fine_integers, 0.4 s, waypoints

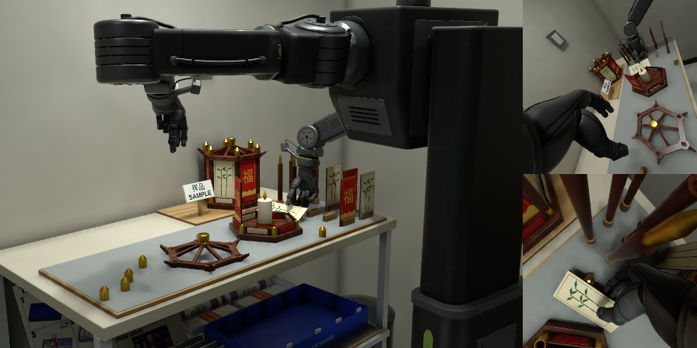R 594 -157 45, -11 72 -69, 18 -67 -72, 24, tips 13 21 105, 20 58 105, 5 58 106, -8 34 55, -18 33 50. L 450 275 285, 0 -1 -100, -76 65 0, 54, tips 12 -6 105, 20 -72 105, 5 -73 105, -8 -34 55, -18 -33 50. Base. Camera -704 883 507, 79 -57 -22, -58 -81 0
59412,-15707,4478,-23148,-2658,363,2383,1273,2136,10475,1976,5760,10531,509,5798,10564,-830,3379,5527,-1823,3283,4997,44998,27521,28467,13055,-28548,78,5443,1244,-558,10464,2012,-7241,10508,512,-7281,10519,-823,-3401,5546,-1801,-3263,5016,0,0,0

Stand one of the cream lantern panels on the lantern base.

59277,-15178,4220,-23155,-2654,354,2158,1271,2480,10476,1925,5612,10530,410,5650,10612,-834,3405,5606,-1801,3213,4975,45009,27513,28462,13055,-28545,83,5496,1280,-502,10469,2018,-7277,10501,526,-7355,10529,-827,-3407,5482,-1776,-3267,5083,5,2,2
